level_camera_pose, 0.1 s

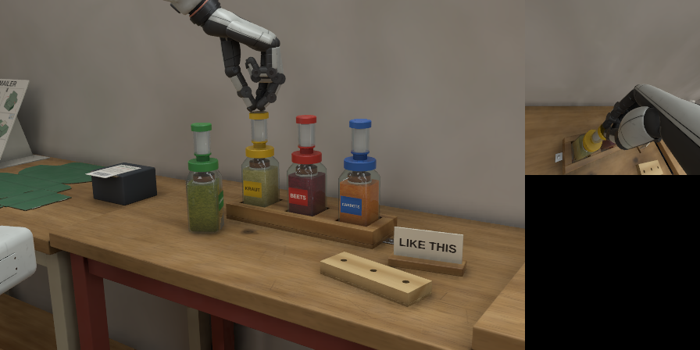R -17 147 1226, 9 100 3, 97 -10 24, 0, tips 22 57 177, 34 74 178, 9 73 178, -14 57 94, -31 55 85. Base. Camera 393, -1 24 97, 100 3 0
R496537556509600503597490524000t500500500i500500500m500500500r500500500l500500500 B500500500

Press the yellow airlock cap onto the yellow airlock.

R495539556t500506498i499496499m500496498r500500496l501501496
